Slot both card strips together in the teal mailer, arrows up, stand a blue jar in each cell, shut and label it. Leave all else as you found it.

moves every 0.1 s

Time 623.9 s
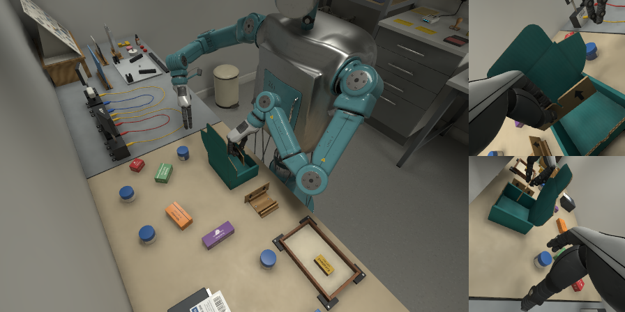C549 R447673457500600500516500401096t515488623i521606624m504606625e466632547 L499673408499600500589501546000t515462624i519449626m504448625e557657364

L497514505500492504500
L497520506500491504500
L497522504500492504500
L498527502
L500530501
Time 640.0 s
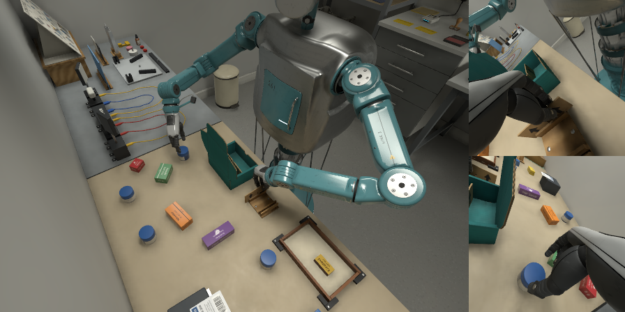C549 R441688431514599499490500400038t515509625i515581625m506543574e463648520 L523695384500600500556500417000t515459625i521446625m504446626e596625334

Rt500499500i500504500m500500501 L500478500e501488496
L500472501m501508496
L499468504
L494465515
L488465528500501500500
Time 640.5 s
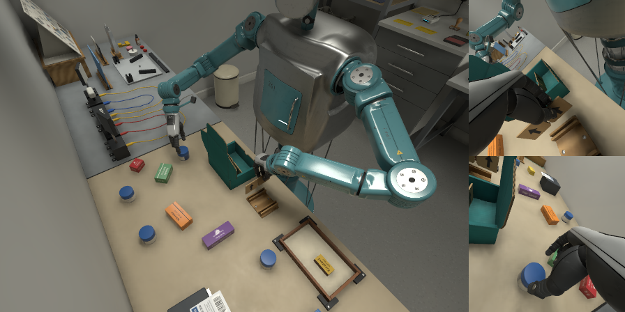C549 R441688431514599499490500400041t515508625i515585625m506543575e463648520 L523680387500600500556500417000t515459625i521446625m504447626e596620332

L479472540
L472481546500501500500
L469492547500502500500
L468500545500503500500e440513517
L473503536
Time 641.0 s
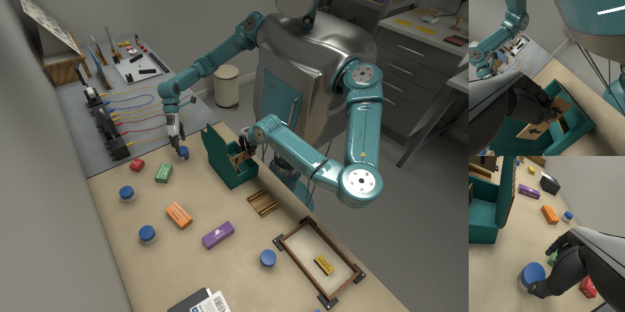C549 R441688431514599499490500400041t515508625i515585625m506543575e463648520 L508672409501600499553499415000t515459625i521446625m504447626e568626336

L480502525
L490501512
L496501504
hold
hold
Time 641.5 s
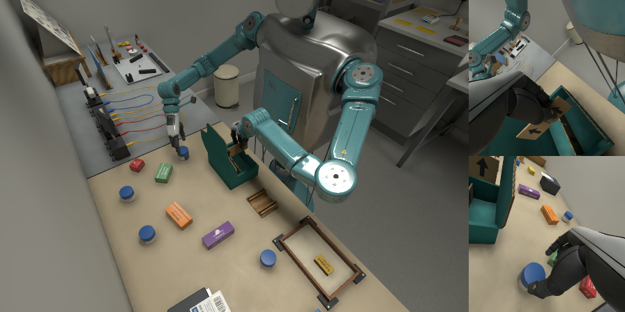C549 R441688431514599499490500400041t515508625i515585625m506543575e463648520 L503673416500600500553499415000t515459625i521446625m504447626e559628340

hold
hold
L501500499
hold
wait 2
R499509500 L497513503500504502500
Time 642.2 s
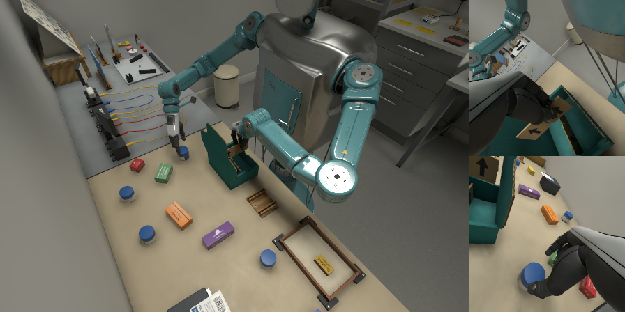C549 R441688431514599499490500400041t515508625i515585625m506543575e463648520 L503673416500600500553500415000t515459625i521446625m504447626e559628339

R499518501 L494525506500506503500
R500522501 L495527505500505502500
R500518500 L498523503
R500511500 L500517501500501501500
L500512500
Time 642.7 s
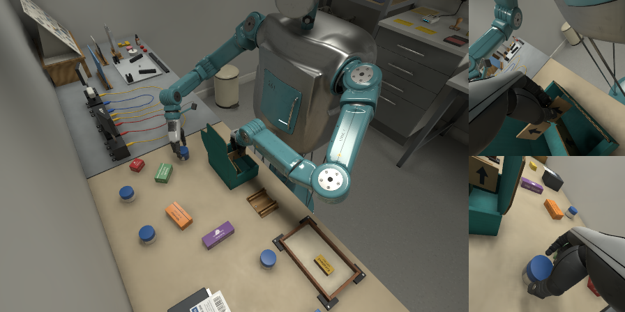C549 R441696431514599499490500400041t515508625i515585625m506543575e465651520 L501684418497600500547501412000t515459625i521446625m504447626e559634342

L500510499
L500511500
L500514500
L500517500
R500500500 L500519500
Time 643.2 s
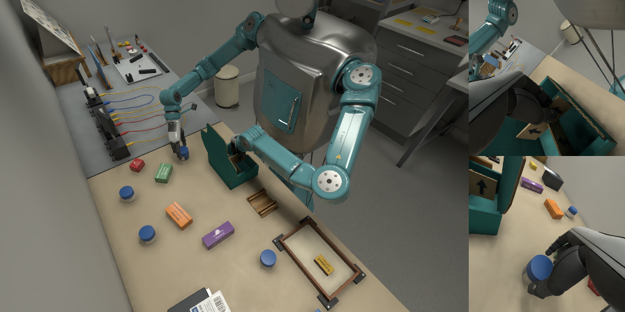C549 R441697431514599499490500400041t515508625i515585625m506543575e465651520 L501691418497600500547501412000t515459625i521446625m504447626e561637344

L500518500
L500514500
L500510500
L500505500
L500502500
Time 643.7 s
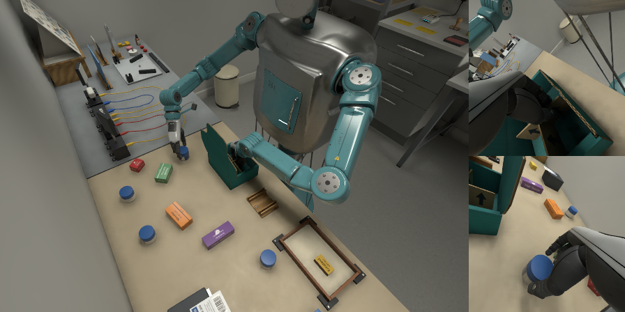C549 R441697431514599499490500400041t515508625i515585625m506543575e465651520 L501698418497600500547501412000t515459625i521446625m504447626e561640345

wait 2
Rt500505500i500494500 Lt501491497i500505498m500504498
Rt500511500i500489500 Lt500499500i500501500m500501500
Rt500511500i500488500 Lt500501500i500499500m500499500
Rt500510500i500490500 Lt500501500i500498500m500498500
Rt500498500i500499500 Lt500502500i500498500m500497500
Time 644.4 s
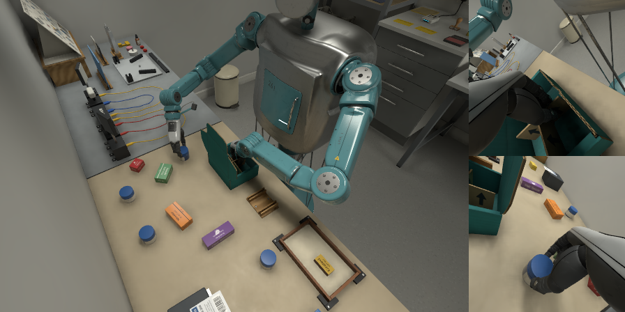C549 R441697431514599499490500400028t515516625i515576626m506543575e465651520 L501698418497600500547501412001t515461625i521445625m504445626e561640345

Rt501502499i501495499m500500498 Lt500502500i500497500m500497500
Rt501507498i501491498m500500497 Lt500508500i500492500m500492500
Rt501510498i501491498m500500497 Lt500513499i500487500m500488499
Rt500512498i501489498m500500497 Lm500489499
Rm500500497 Li500494500
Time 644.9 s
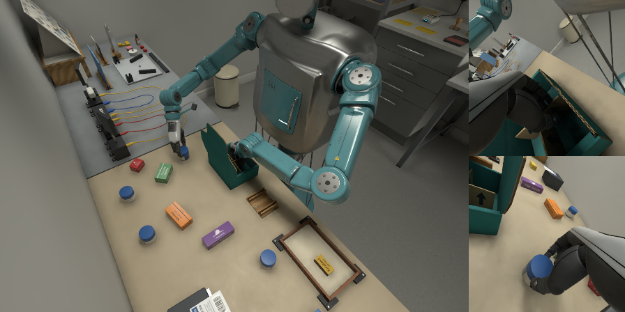C549 R441697431514599499490500400028t515516624i515574625m506544571e465651520 L501698418497600500547501412025t515473624i521432625m504433625e562640345

Rt500511499m500500497
Rm500500497
L500494500
Rt501511499m500500497 L500485500
L501475496500499500500
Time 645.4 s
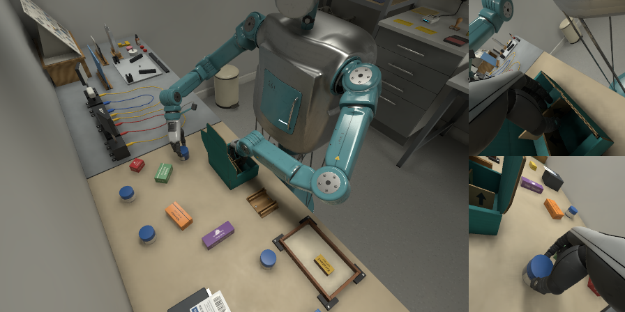C549 R441697431514599499490500400028t515516624i515574625m506544567e465651520 L501695418497600500547501412030t515475624i521431625m504431625e561639344

Rm500500497 L504467489501497499500
L509471474501494499500e519478481
L515481456502490498500
R500495500m500501499 L520492444502488497500
R501485500 L521499441503486497500
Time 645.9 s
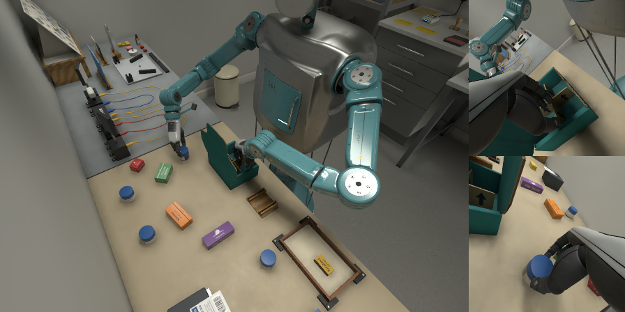C549 R441696431514599499490500400028t515516624i515574625m506544564e465650520 L507683401499600502558502419030t515475624i521431625m504431625e576628335

R504474503500504500500 L519501440503485497500
R510466509500509500500 L517500439502485497500
R520469518501515500500 L514500439502486497500
R530478526501520500500 L510500438502487497500
R539487531501518499500 L506501437502488497500
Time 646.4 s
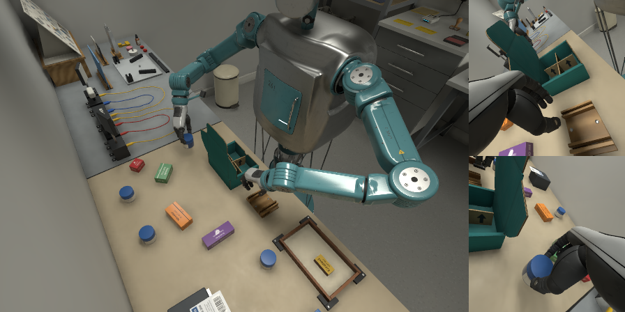C549 R449682438513599497470501405028t515516624i515574625m506545563e466647531 L516683369503600507577502437030t515475624i521431625m504431625e599619332

R545490532500511499500 L504501437502489497500
R549489522500501499500 L505502437501490498500
R552486504500491500500 L506501438501490498500
R551487485500485500500 L509502438501491498500e501495499
R546489469499484499500 L511503439501491498500
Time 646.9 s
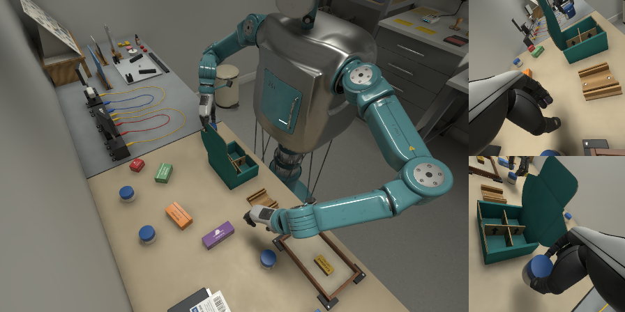C549 R474676445513599497472501404028t515516624i515574625m506545563e472647540 L519684336505599512588501452030t515475624i521431625m504431625e603616332

R543494462499485499500 L511506449501492498500
R543498461500487500500 L509512465500495499500
R537504467500490500500 L506513480500497500500
R527509477499493500500
R516509488499496500500
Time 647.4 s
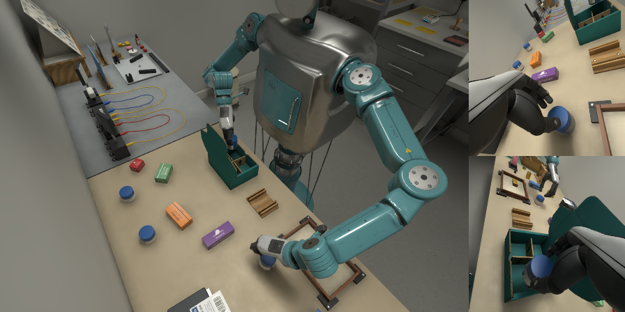C549 R494676427513599499492500400028t515516624i515574625m506545563e472658516 L523688319505599514592501460030t515475624i521431625m504431625e601618332

R507505496
L500500500
hold
hold
Lt500501501i500498501m500501500
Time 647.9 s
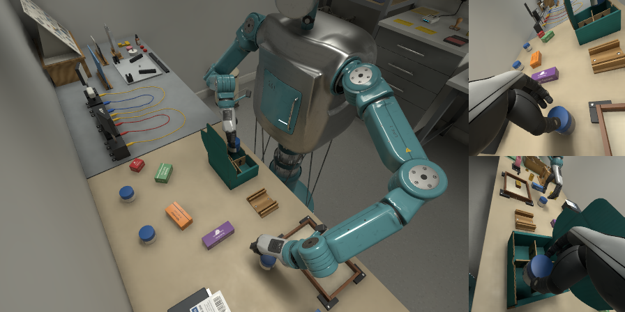C549 R496678426513599499494500400028t515516624i515574625m506545563e473659515 L523688319505599513592501460030t515475624i521431625m504431625e601618332

Lt500509502i499489502m500508496
Lt500521502i497477502m501519479
Lt500529499i495471498m502524461
Lt501527497i496477496m502515459
Li497487496m501505477
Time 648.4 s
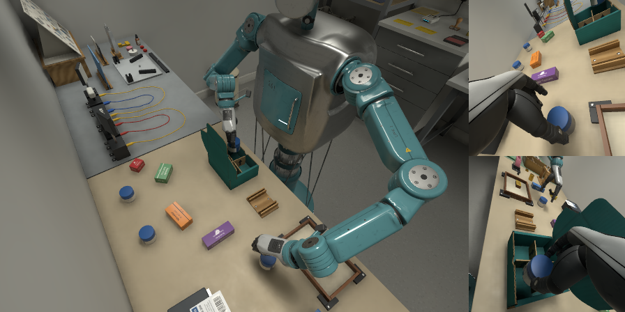C549 R496678426514599499494499400028t515516624i515574625m506545563e473659515 L523688319505599513592501460061t515504625i517400625m506456586e601618332

Lm500502491
Lm500500495
hold
hold
R501512500 L499509499499500499500t500496501i500506501
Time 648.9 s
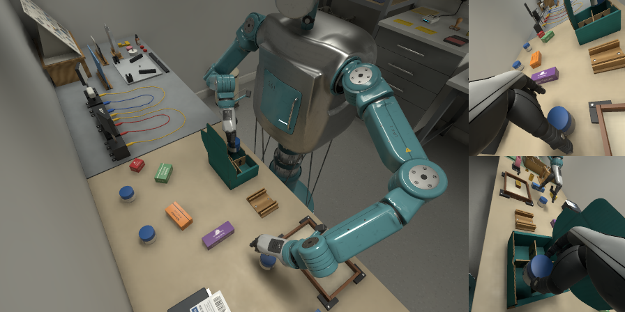C549 R496678426514599499494500400028t515516624i515574625m506545563e473659515 L523688319505599513592501460070t516512623i515397625m506456574e601618332

R501524499501499499500 L498518498t500490501i500512501
R501530500 L499521499t500487501i500510500
R500528500500500500500 L499517499t500488500i500506499
R501524501 L500510500i500502499
R500518500 Lt499496500i500503500m500500499
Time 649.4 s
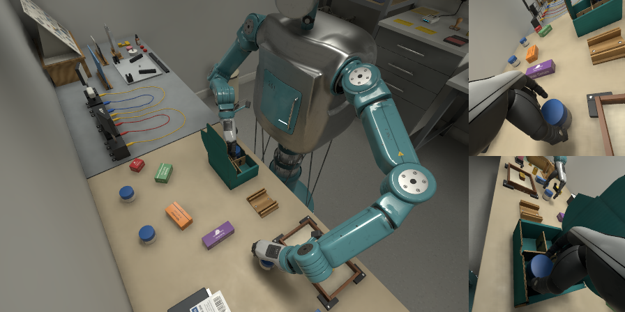C549 R496691426514599500494500400028t515516624i515574625m506545563e478662520 L523696319506599513592499460047t516496624i515411626m506456574e597622333

R499513500 Li500500499m500501500
R500510500 Li499500500m500501500
Lt500495500i500504500m500500499
Lt500499500i500503500m500499500
Lt500499500
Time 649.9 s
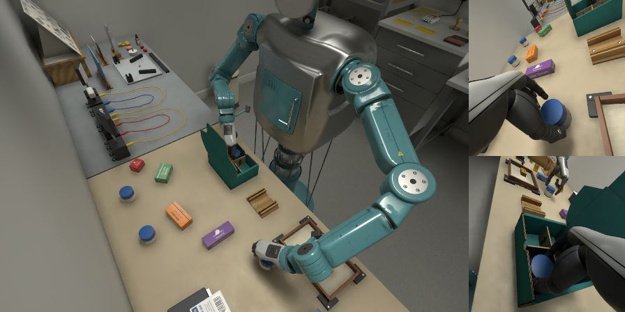C549 R496696426514599499494500400028t515516624i515574625m506545563e479662521 L523697319506599512592499460041t515492625i515415625m506456573e598622333

Lt500494500i500506500m500500499
Lt500499500i500499500m500500501
Li500498500m500500501
Li500497500m500500501
R500500500t502508499i501492499 Lt500499500i500503500
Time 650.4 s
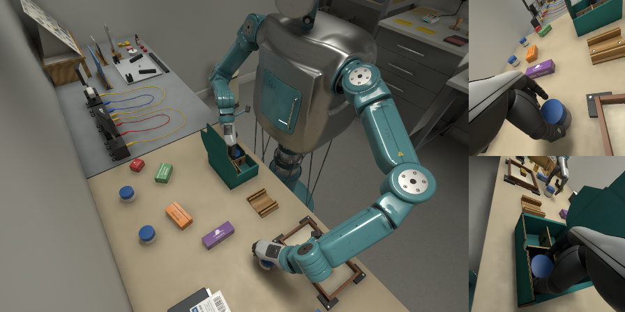C549 R496696426514599499494500400028t515516624i515574625m506545563e479662521 L523697319506599512592499460040t515491625i515415625m506456574e598622333

Rt500503500i500497500 Lt500492500i500510500
Rt500499500i500501500 Lt500489500i500512500
Rt499499500i500501500 Lt500490500i500512500
Rt499499500i500501500 Lt500504500i500502500
Rt500499500 Lt501499499i501503499m500500499
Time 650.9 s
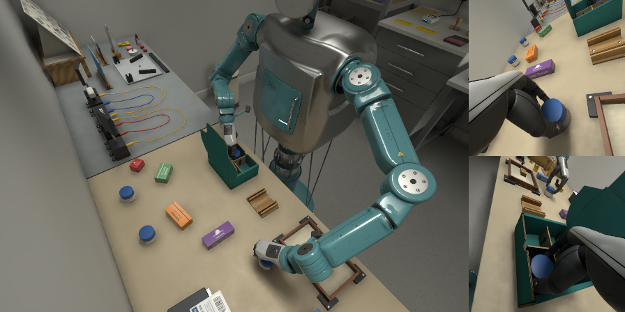C549 R496696426514599499494500400031t515515625i515576625m506545563e479662521 L523696319506599512592499460030t515485625i515425626m506456574e598622333

Lt501493499i501507499m500500497
Lt501488498i501509498
R500499500 Lt500490499m500500497
R500492500 Lt500488498i501511498m500500497
R499483501t499499500 L500500500t500489499m500500497
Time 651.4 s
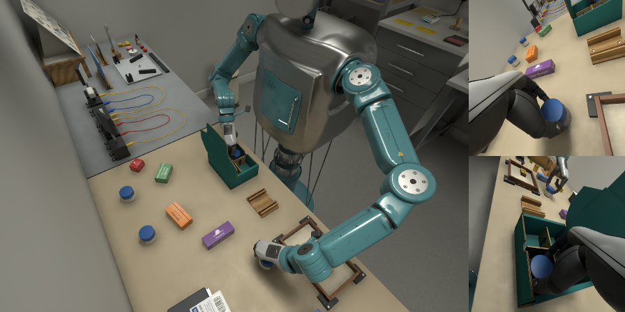C549 R496694426514599499494500400031t515514625i515576625m506545563e479662521 L523697319506599512592499460028t515484624i516426625m506456570e598622333

R497472502 Lm500500497
R494463506t500501500i500501500m500499505 Lm500500497
R484456514500499499500t500502500m500500506
R473452522500498498500m500500506 Lm500500497
R464453526500498497500i500501500m500500506
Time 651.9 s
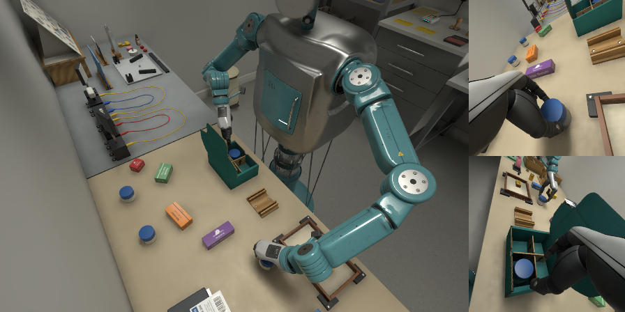C549 R490674432515599499495500400031t515515625i515577625m506544569e470654522 L523697319506599512592499460028t515484624i516426625m506456566e598622333

R460456526m500499505 L500498500m500500497
R455458521 L500489500
R452461513500501501500 L499477503m500499499
R449469497501503504500 L498467516
R449480479502506507500 L497464531500499500500
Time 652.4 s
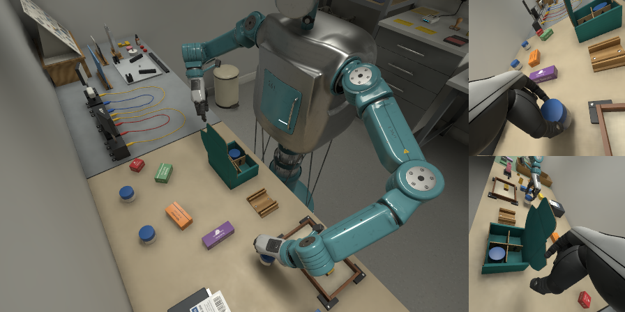C549 R465653439514599499494500400030t515515625i515578625m506543574e459639528 L522688321506599512592499460028t515484624i515426625m506455563e601618332

R452491464502508510500 L496473547
R456500455502509511500 L495484558501498500500e515487501
R457507452503508511500 L495490564501498500500e508490500
R456510452502508511500 L494490564501498500500e504496500
R454511454502507510500 L494490564501498501500e498501500
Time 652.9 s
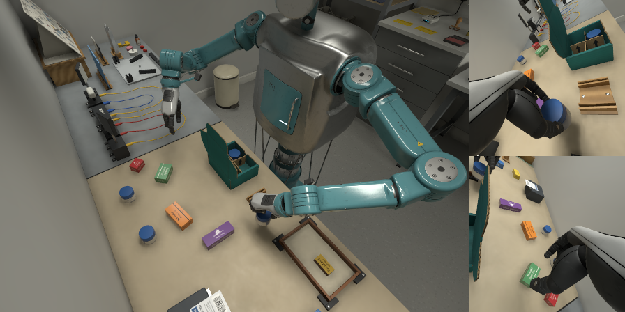C549 R441653417498600503480502402030t515515625i515578625m506543574e452636504 L520679351506599512593499463028t515484624i515426625m506455563e607613332

R453512456501507510500 L494488564501498501500
R452512457501507509500 L492488564501498500500
R452512457501506509500 L490489563501497500500
R453512458501506509500 L488492561501497500500
R456512459501506509500 L487495559
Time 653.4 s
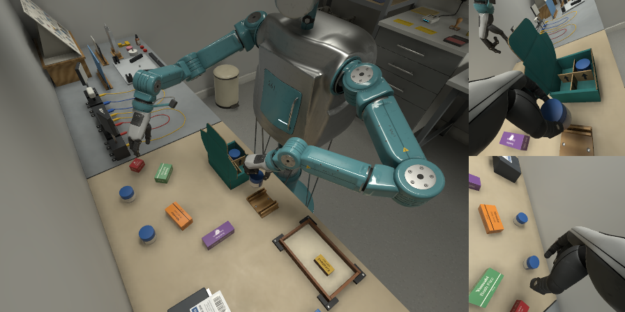C549 R415658395484599507469502405030t515515625i515578625m506543574e453629480 L515674384505599513594500467028t515484624i515426625m506455563e597619332

R464510465501505508500 L484500559501498500500
R473508473501504507500 L482505557501497500500e445532513
R485505485 L485509546e454528516
R495503494 L488511532500499501500e469522515
L494508517
